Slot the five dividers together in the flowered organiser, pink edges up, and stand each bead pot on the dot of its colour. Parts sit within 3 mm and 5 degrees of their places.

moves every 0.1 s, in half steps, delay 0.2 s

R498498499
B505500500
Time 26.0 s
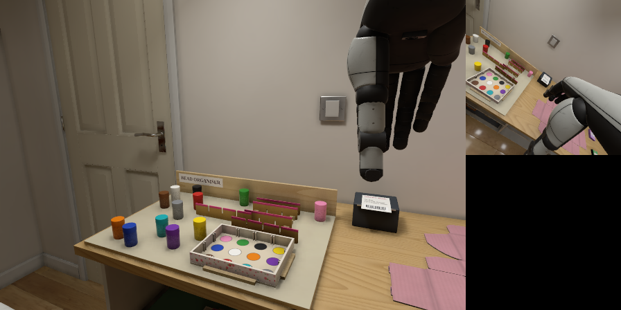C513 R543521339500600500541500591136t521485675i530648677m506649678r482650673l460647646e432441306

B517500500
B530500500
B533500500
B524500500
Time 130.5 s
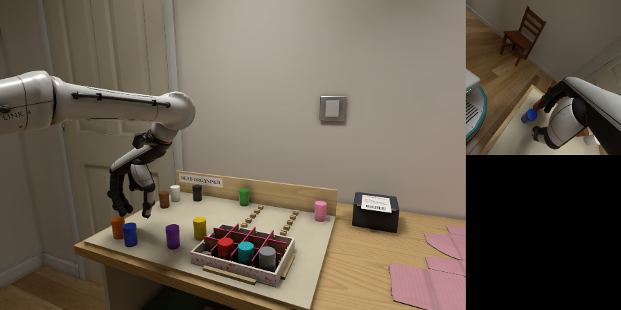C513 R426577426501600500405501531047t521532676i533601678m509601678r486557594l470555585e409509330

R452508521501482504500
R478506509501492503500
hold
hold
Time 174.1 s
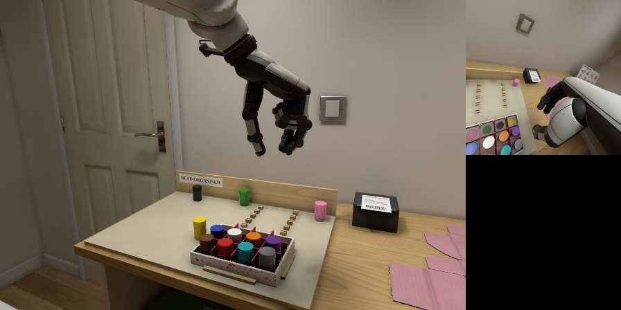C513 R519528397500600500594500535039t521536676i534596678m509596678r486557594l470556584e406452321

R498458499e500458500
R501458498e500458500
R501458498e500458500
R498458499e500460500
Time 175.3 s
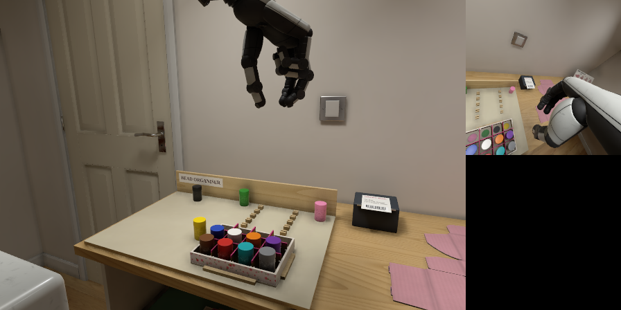C513 R519504397499600500594501535039t521536676i534596678m509596678r486557594l470556584e406427321

hold
hold
R512514515501504498500t500496500i500504500m500504500
R525536532501508498500
R536558549500512500500
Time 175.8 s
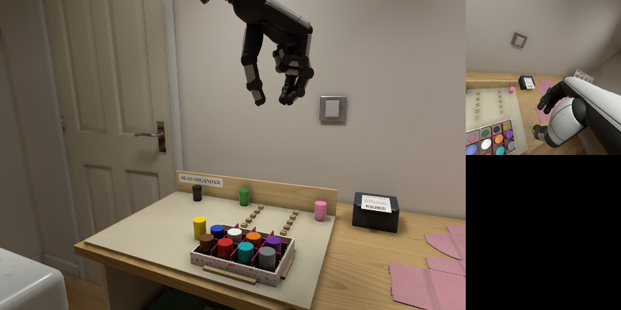C513 R519504397500600500594500534039t521536676i534596678m509596678r486557594l470556584e408426322

R543566558500514500500
R547568561500516500500
R547570561501516498500
R545570560501516498500
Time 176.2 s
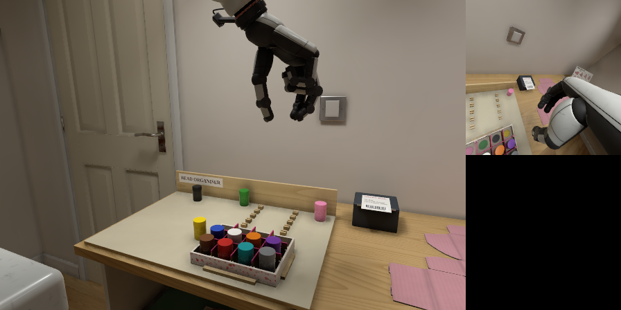C513 R528517408499600500597501525046t521532676i534600678m509600678r486557594l470556584e421430333

R545570560501516498500
R547570561501516496500
R547570561501516496500
R546570563501518496500
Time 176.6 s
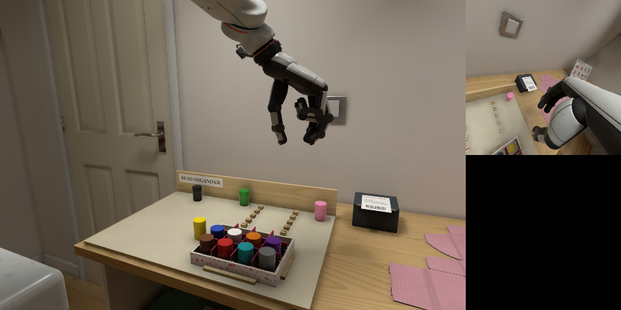C513 R538533422498600499599502513046t521532676i534600678m509600678r486557594l470556584e435438348

R547568561501518496500
R547570561501516496500
R547570559501516496500
R545570558501516498500
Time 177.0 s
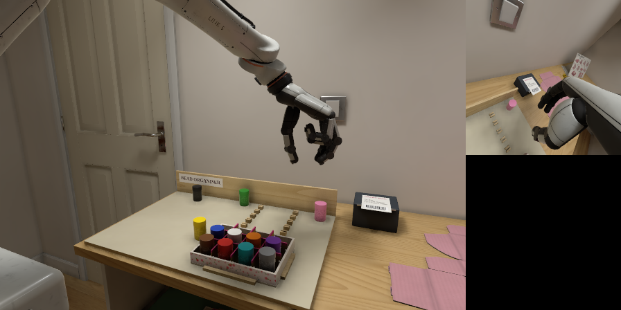C513 R548549436499600499600501500046t521532676i534600678m509600678r486557594l470556584e447454363

R543572558503514499500
R539576552503514497500
R532576543501512496500
R520566528
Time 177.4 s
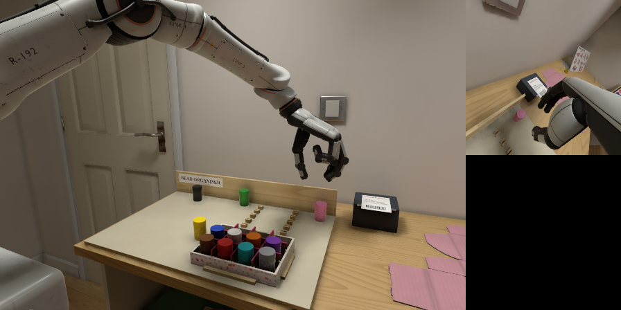C513 R558565448498600499599501489046t521532676i534600678m509600678r486557594l470556584e457477376

R511548512501502496500
R503520503
R499504502
hold
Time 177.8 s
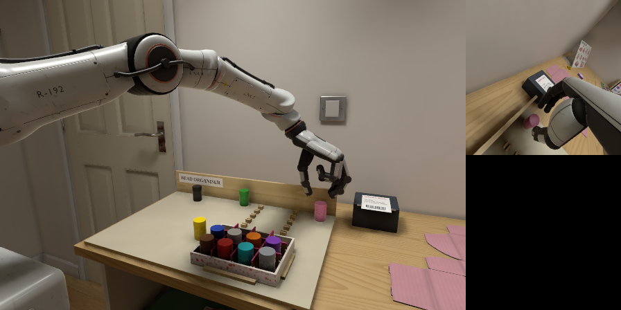C513 R562578454500600499599500484046t521532676i534600678m509600678r486557594l470556584e460490380

hold
hold
hold
hold
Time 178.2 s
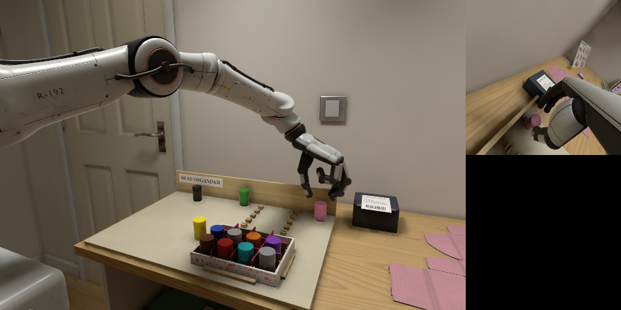C513 R562578454500600500599499484046t521532676i534600678m509600678r486557594l470556584e460490380

hold
hold
R497496497
hold
R496496499
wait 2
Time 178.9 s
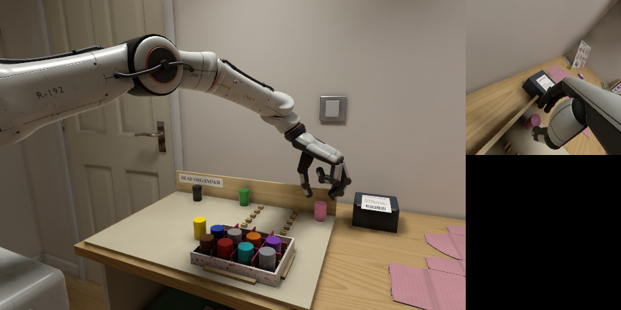C513 R562578454500600500599499484046t521532676i534600678m509600678r486557594l470556584e460490380

R499514497499502502500t500503500i500497500m500497500
R501530498t500505500i500495500m500495500
R501536498t500505500i500495500m500495500
R500526500502500501500t500504500i500495500m500495500
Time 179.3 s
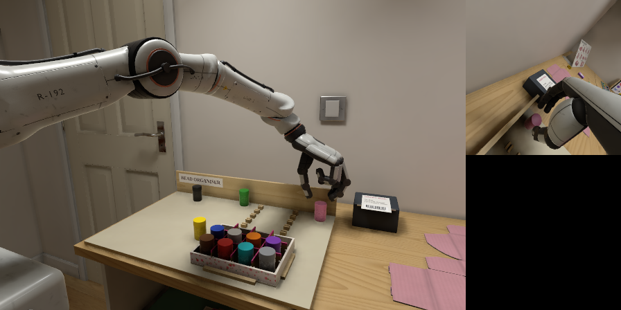C513 R562582454499600499599500483041t521535676i534597678m509597678r486557594l470556584e461493381

R498512499t500503500i500495500m500495500
R499502497t500503500i500495500m500495500
Rt500504500i500495500m500495500
Rt500499500i500494500m500495500
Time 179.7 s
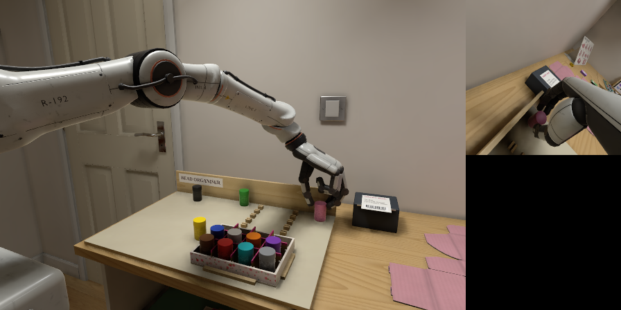C513 R562586454499600500599501483031t521539676i534591678m509591678r486557594l470556584e461495381

Rt500505499i499497499m500497499
Rt502519495i498492497m499493496r500500497l500500497
Rt503533490i498488495m499488494r500500496l501500496
Rt503535488i498485494m499485493r500500496
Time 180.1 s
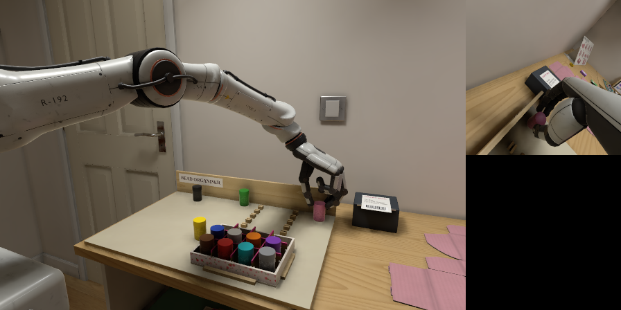C513 R562586454499600500599501483027t521540676i533588678m509588678r486557593l470556584e461495381

Ri497483494m500484493r500500496l501501496
Rr500500496
R496492499r500501496l501501497
R491470497r500501496l500501497
